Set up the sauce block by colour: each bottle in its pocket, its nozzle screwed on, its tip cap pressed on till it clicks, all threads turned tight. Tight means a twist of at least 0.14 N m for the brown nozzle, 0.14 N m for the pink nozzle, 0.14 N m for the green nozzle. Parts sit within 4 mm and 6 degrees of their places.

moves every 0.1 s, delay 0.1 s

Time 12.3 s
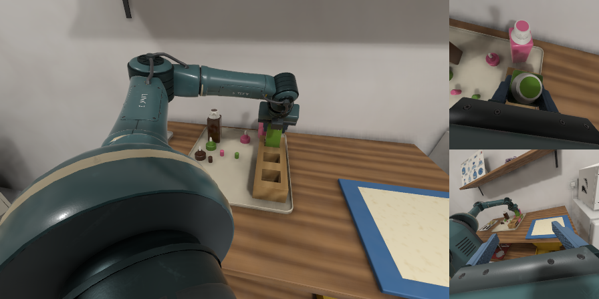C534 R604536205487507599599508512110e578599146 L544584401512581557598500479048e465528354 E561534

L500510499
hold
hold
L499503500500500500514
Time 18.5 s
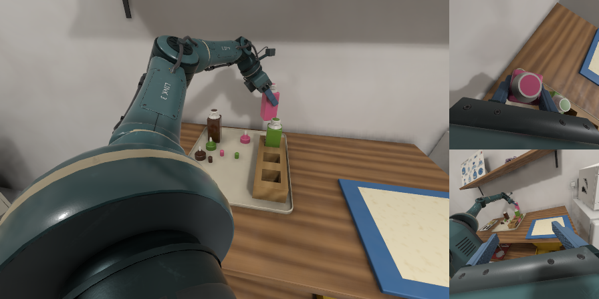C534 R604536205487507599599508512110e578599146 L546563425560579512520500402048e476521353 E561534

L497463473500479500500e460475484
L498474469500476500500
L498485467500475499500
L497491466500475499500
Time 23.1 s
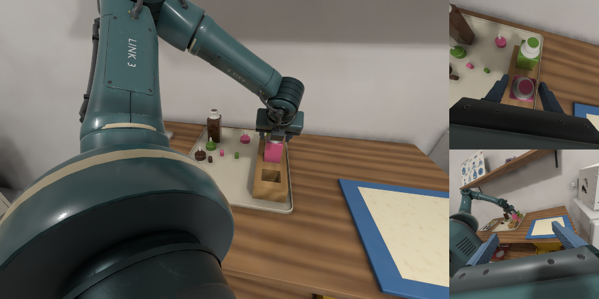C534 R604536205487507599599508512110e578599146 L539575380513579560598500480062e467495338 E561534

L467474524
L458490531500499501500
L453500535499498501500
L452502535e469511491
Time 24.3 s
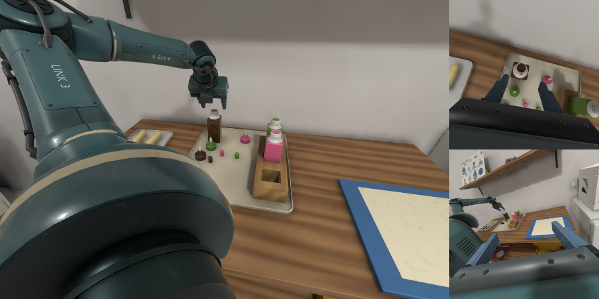C534 R604536205487507599599508512110e578599146 L491567414510580559599499484062e434506330 E561534

L500508500
L501505499
hold
hold
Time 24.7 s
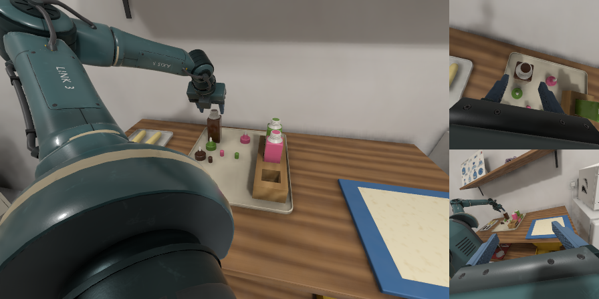C534 R604536205487507599599508512110e578599146 L490571415509580559599500484062e434507331 E561534

L500500500
hold
L500501501
L500507504
L501514509
L501523514
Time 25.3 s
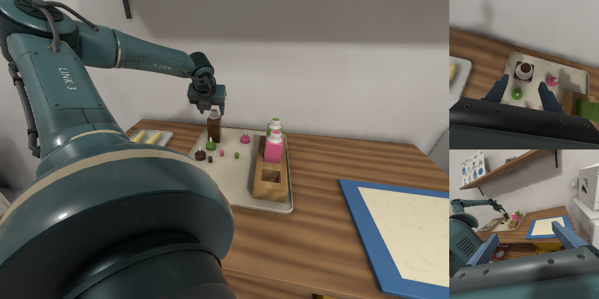C534 R604536205487507599599508512110e578599146 L490573416509580559599500484062e435508331 E561534

L502528518500501500500
L502530519
L503529518
L503523514
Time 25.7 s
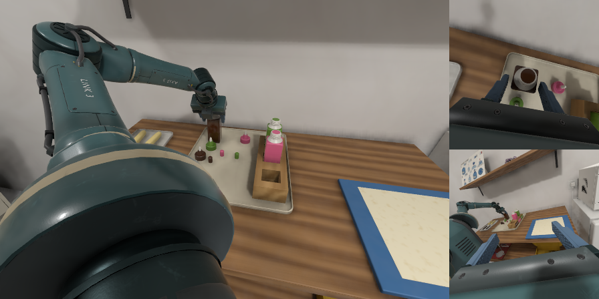C534 R604536205487507599599508512110e578599146 L491585423510580559599500483062e437515338 E561534

L502517510500500500500
L501508505
hold
hold
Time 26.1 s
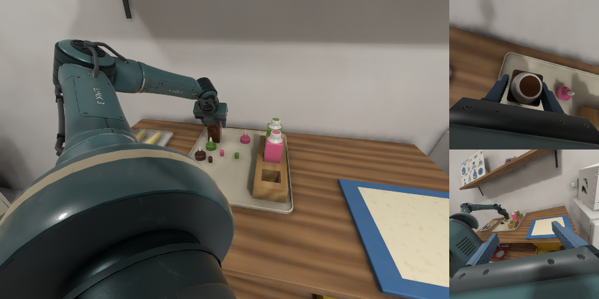C534 R604536205487507599599508512110e578599146 L492591427510580559599500483062e439521342 E561534

L500500500
L500500500500500500497
hold
L500500500500500500497
hold
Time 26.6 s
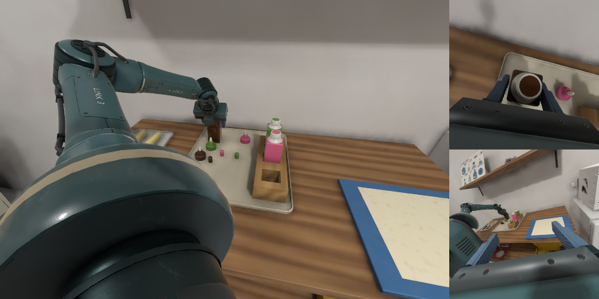C534 R604536205487507599599508512110e578599146 L492591427510580559599500483056e439521342 E561534

L500500500500500500497
L500500500
L500500500500500500497
hold
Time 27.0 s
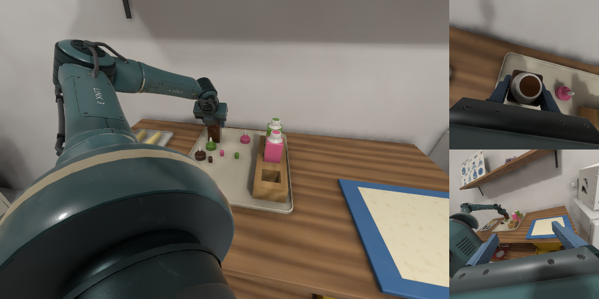C534 R604536205487507599599508512110e578599146 L492591427510580559599500483050e439521342 E561534

L500500500500500500497
hold
L500500500500500500497
hold
L500498500
L500490500
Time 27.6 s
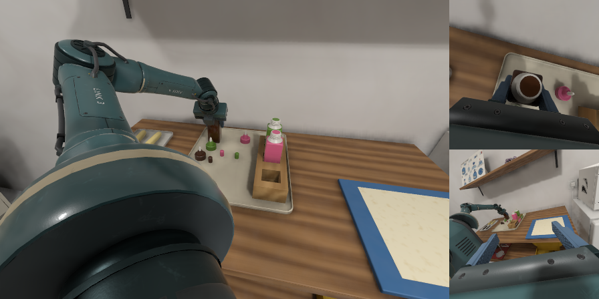C534 R604536205487507599599508512110e578599146 L492591427510580559599500483048e439521342 E561534

L500478500
L500463500
L501453499
L503448495
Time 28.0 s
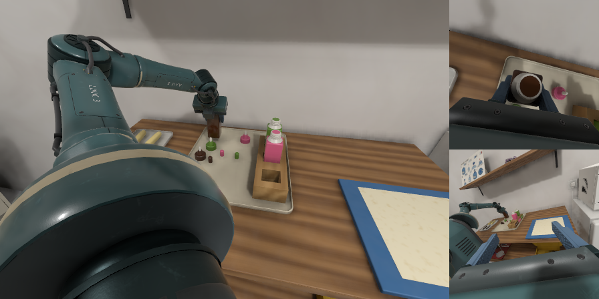C534 R604536205487507599599508512110e578599146 L492583427510580559599500483048e439519340 E561534

L505448490
L510451483
L515456476
L520465468
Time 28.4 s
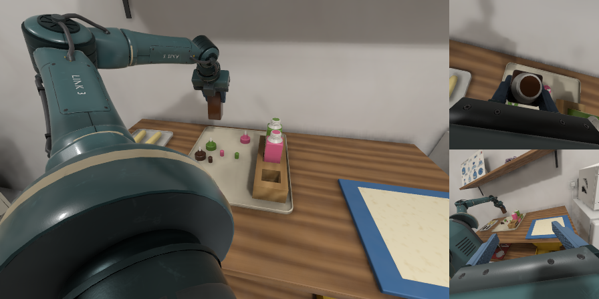C534 R604536205487507599599508512110e578599146 L494562423510580559599500483048e437512336 E561534

L524473462500501500500
L526483458
L527491456
L528497455
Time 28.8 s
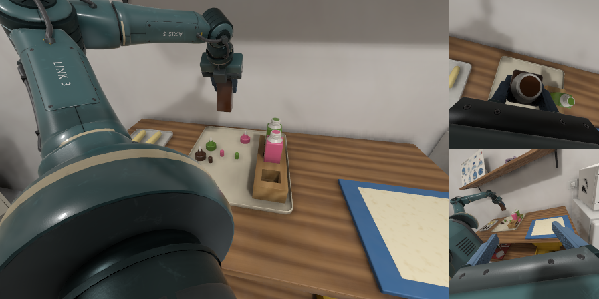C534 R604536205487507599599508512110e578599146 L504550408510580559598500483048e438504331 E561534

L529499455500501499500
L528500455
L528500454
L528500454499501500500
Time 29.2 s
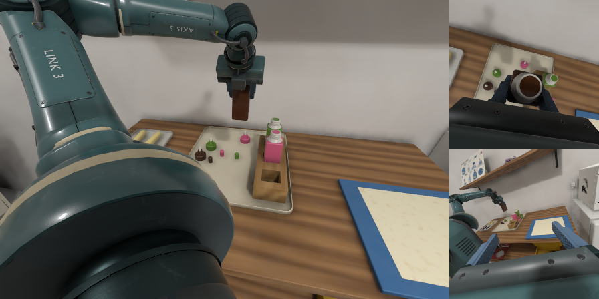C534 R604536205487507599599508512110e578599146 L515549389511580559598500482048e440498328 E561534

L529502455
L528509456e522489503
L526518458500501500500e523495509
L521529466
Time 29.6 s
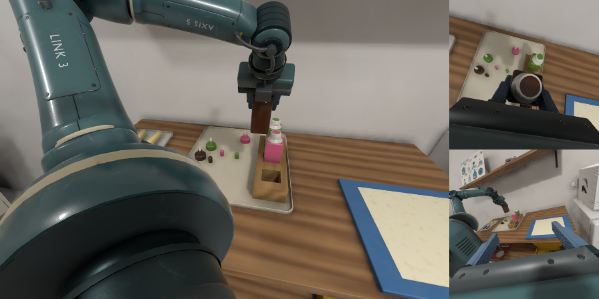C534 R604536205487507599599508512110e578599146 L527551370511580559598500481048e448492328 E561534

L516539474
L510542484
L506540491
L502529497
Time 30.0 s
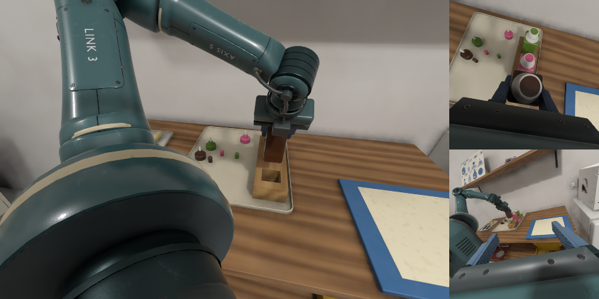C534 R604536205487507599599508512110e578599146 L534565359511580559598501480048e460491332 E561534

L500518499
L500508500
L500503500
L500501500
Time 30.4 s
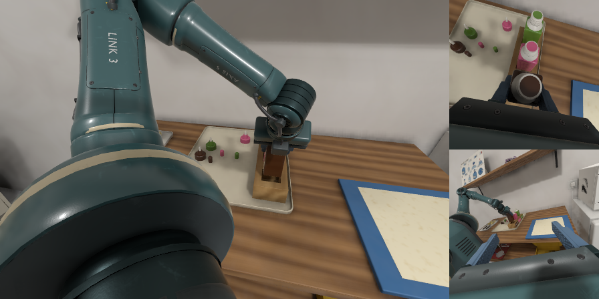C534 R604536205487507599599508512110e578599146 L535574358512580559598500480048e464493335 E561534

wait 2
L500499499
hold
L499501500500501500500
L499504500
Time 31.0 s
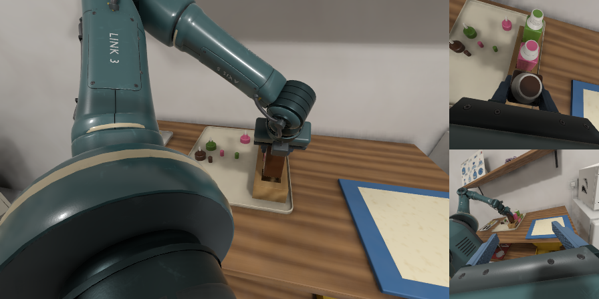C534 R604536205487507599599508512110e578599146 L535575358512580559598500480048e464493336 E561534

L499508500
L500512500
L500520500
L500526500
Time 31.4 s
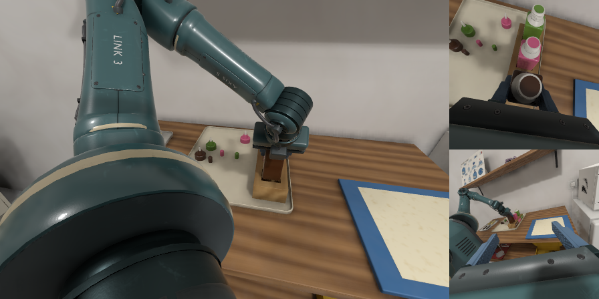C534 R604536205487507599599508512110e578599146 L535578358512580558598500479048e465494337 E561534

L500524500
L500518499e511506506
L500509499e506502503
Le502500501
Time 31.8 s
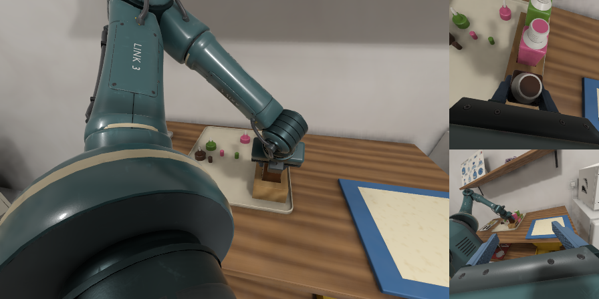C534 R604536205487507599599508512110e578599146 L535588358512580559598500479048e470498341 E561534

hold
hold
L499504500500500500514
hold
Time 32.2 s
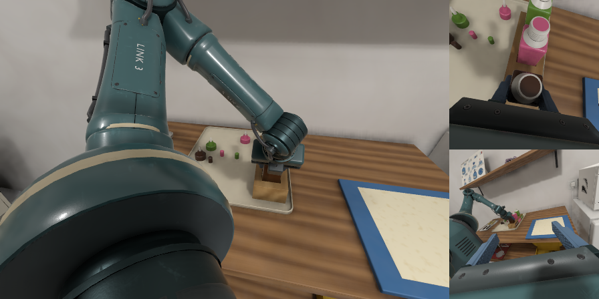C534 R604536205487507599599508512110e578599146 L535588358512580559598500479048e471498341 E561534

hold
hold
L500497499
L500489500
